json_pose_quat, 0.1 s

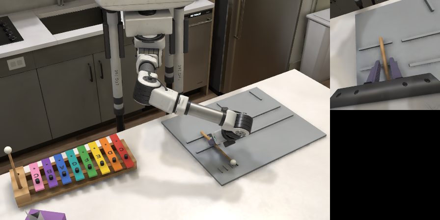R 619 211 41, -57 -24 -78, -38 93 -1, 26. Base. Camera 1741 -162 1041, -80 12 -59, 15 99 0
{"arm": {"position": [0.619, 0.211, 0.041], "rotation": [0.322, 0.179, -0.927, 0.068], "gripper": 0.026}, "base": [0.000, 0.000, 0.000]}

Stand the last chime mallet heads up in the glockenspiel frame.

{"arm": {"position": [0.610, 0.207, 0.028], "rotation": [0.324, 0.179, -0.927, 0.066]}}
